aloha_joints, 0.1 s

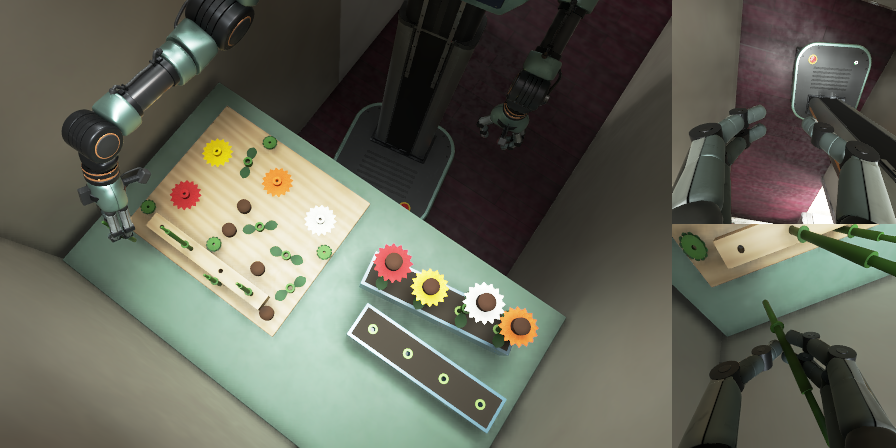R joints 39 19 59 24 -71 -76, 710 -388 220, 49 6 -87, 34 90 26, 0, tips 0 -10 145, 12 10 147, -12 4 145. L joints -59 3 114 0 -55 93, 55 254 -12, 0 3 -100, 1 -100 -3, 39, tips 0 29 145, 12 -28 147, -12 -28 147. Torso joints 908. Base. Camera 735 105 1168, -23 -11 -97, -43 90 1
[-1.024, 0.045, 1.986, -0.006, -0.959, 1.624, 0.31, 0.000, 0.029, 0.145, 0.012, -0.028, 0.147, -0.012, -0.028, 0.147, 0.682, 0.329, 1.026, 0.411, -1.234, -1.334, 0.00, 0.000, -0.010, 0.145, 0.012, 0.010, 0.147, -0.012, 0.004, 0.145, 0.908, 0.000, 0.000, 0.000]

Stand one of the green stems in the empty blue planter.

[-1.023, 0.050, 1.985, -0.001, -0.959, 1.625, 0.31, 0.000, 0.029, 0.146, 0.012, -0.028, 0.147, -0.012, -0.028, 0.147, 0.681, 0.327, 1.029, 0.407, -1.234, -1.331, 0.00, 0.000, -0.006, 0.143, 0.012, 0.004, 0.144, -0.012, 0.004, 0.145, 0.908, 0.001, 0.003, 0.008]
